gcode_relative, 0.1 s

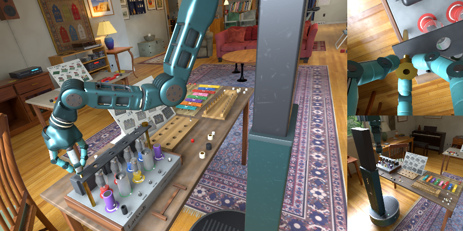R 385 372 231, 0 -1 -100, -78 -62 0, 20, tips 0 -16 152, 16 9 152, -18 10 152. Base. Camera -170 627 627, 50 -74 -45, -86 -50 -12

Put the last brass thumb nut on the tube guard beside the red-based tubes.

G91 G1 X0.9 Y-0.4 Z-1.0 A0.0 B0.0 C0.0 S5.6
M100 (thumb) 0.0 -1.0 0.0
